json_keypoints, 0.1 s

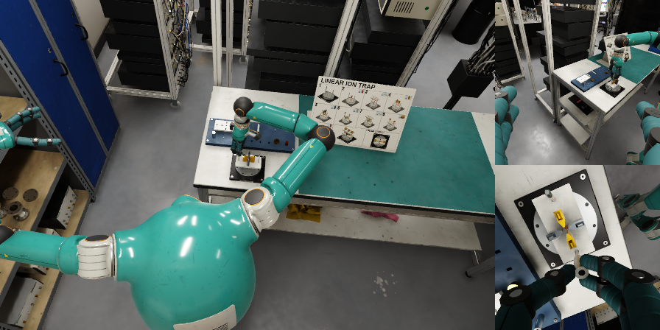R 397 -297 128, -7 5 -100, -73 68 8, 2, tips 0 -9 145, 12 11 146, -12 9 146. L 419 318 450, 35 -87 -34, -92 -38 2, 126, tips 0 75 145, 12 -74 147, -12 -74 147. Base. Camera -393 -2 1272, 51 -22 -83, -32 -95 5
{"right": {"points": [405.0, -302.7, 248.0, 405.0, -304.3, 127.5, 388.9, -289.3, 129.4], "thumb": [0.0, -9.4, 144.5], "index": [11.5, 10.5, 146.0], "middle": [-11.5, 9.1, 145.7]}, "left": {"points": [376.6, 422.6, 490.6, 351.5, 290.1, 451.2, 486.4, 346.0, 448.2], "thumb": [0.0, 75.1, 145.4], "index": [11.5, -74.1, 146.5], "middle": [-11.5, -74.1, 146.5]}, "base": [0.0, 0.0, 0.000]}

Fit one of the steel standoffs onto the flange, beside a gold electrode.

{"right": {"points": [405.1, -302.6, 231.0, 404.4, -303.4, 110.6, 389.8, -289.8, 112.2], "thumb": [0.0, -1.3, 140.7], "index": [11.5, 2.3, 142.6], "middle": [-11.5, 3.6, 143.7]}, "left": {"points": [376.5, 422.5, 490.6, 351.4, 290.0, 451.3, 486.3, 345.9, 448.2]}, "base": [-0.1, -0.1, 0.000]}
